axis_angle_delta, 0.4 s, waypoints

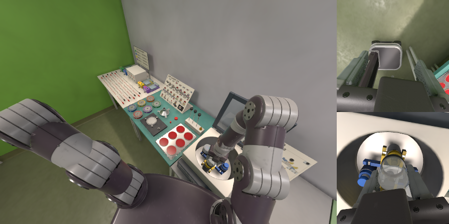R 336 -175 1021, -1 0 -100, 27 96 0, 54. L 102 484 1067, 0 1 -100, 98 -18 0, 94. Base. Camera 18 22 1730, 66 18 -73, 26 -97 0

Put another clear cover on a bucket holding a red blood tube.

right position: 0.0 0.2 -1.3; rotation: 0.05 -1.00 -0.02 0.4; gripper: 4.9
left position: 0.0 0.1 0.0
